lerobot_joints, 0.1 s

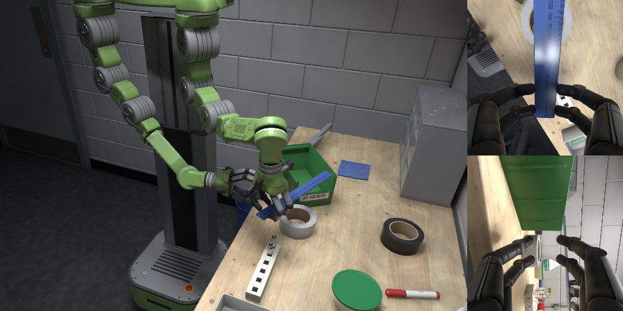R joints -72 10 35 15 -57 45 26, 171 454 74, -15 99 0, 0 0 100, 36, tips 18 -26 146, 18 26 147, -18 26 147, -18 -26 147. L joints 50 -10 75 46 120 144 -46, 350 546 138, -4 4 -100, 46 89 2, 28, tips 18 23 130, 18 -21 130, -18 -21 130, -18 22 130. Torso joints 830. Camera 1104 737 794, -79 -32 -52, -38 93 1
{"right_j1.pos": -72.3, "right_j2.pos": 10.5, "right_j3.pos": 34.5, "right_j4.pos": 15.3, "right_j5.pos": -57.1, "right_j6.pos": 45.4, "right_j7.pos": 26.2, "right_grip.pos": 28, "right_thumb_x.pos": 18.4, "right_thumb_y.pos": -25.8, "right_thumb_z.pos": 146.5, "right_index_x.pos": 18.4, "right_index_y.pos": 26.1, "right_index_z.pos": 146.8, "right_middle_x.pos": -18.4, "right_middle_y.pos": 26.1, "right_middle_z.pos": 146.8, "right_ring_x.pos": -18.4, "right_ring_y.pos": -25.8, "right_ring_z.pos": 146.6, "left_j1.pos": 50.3, "left_j2.pos": -9.5, "left_j3.pos": 75.1, "left_j4.pos": 45.7, "left_j5.pos": 119.5, "left_j6.pos": 144.0, "left_j7.pos": -45.8, "left_grip.pos": 22, "left_thumb_x.pos": 18.4, "left_thumb_y.pos": 22.6, "left_thumb_z.pos": 130.4, "left_index_x.pos": 18.4, "left_index_y.pos": -21.1, "left_index_z.pos": 130.3, "left_middle_x.pos": -18.4, "left_middle_y.pos": -21.4, "left_middle_z.pos": 130.3, "left_ring_x.pos": -18.4, "left_ring_y.pos": 22.1, "left_ring_z.pos": 130.4, "t1.pos": 830.3}

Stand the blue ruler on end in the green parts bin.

{"right_j1.pos": -72.0, "right_j2.pos": 10.3, "right_j3.pos": 35.2, "right_j4.pos": 15.2, "right_j5.pos": -57.7, "right_j6.pos": 45.4, "right_j7.pos": 26.8, "right_grip.pos": 28, "right_thumb_x.pos": 18.4, "right_thumb_y.pos": -25.9, "right_thumb_z.pos": 146.5, "right_index_x.pos": 18.4, "right_index_y.pos": 26.3, "right_index_z.pos": 146.8, "right_middle_x.pos": -18.4, "right_middle_y.pos": 26.3, "right_middle_z.pos": 146.8, "right_ring_x.pos": -18.4, "right_ring_y.pos": -26.4, "right_ring_z.pos": 146.8, "left_j1.pos": 51.5, "left_j2.pos": -7.1, "left_j3.pos": 74.3, "left_j4.pos": 45.7, "left_j5.pos": 116.1, "left_j6.pos": 148.4, "left_j7.pos": -35.7, "left_grip.pos": 11, "left_thumb_x.pos": 18.4, "left_thumb_y.pos": 11.6, "left_thumb_z.pos": 124.4, "left_index_x.pos": 18.4, "left_index_y.pos": -4.1, "left_index_z.pos": 121.3, "left_middle_x.pos": -18.4, "left_middle_y.pos": -3.4, "left_middle_z.pos": 121.3, "left_ring_x.pos": -18.4, "left_ring_y.pos": 3.1, "left_ring_z.pos": 120.4, "t1.pos": 830.3}
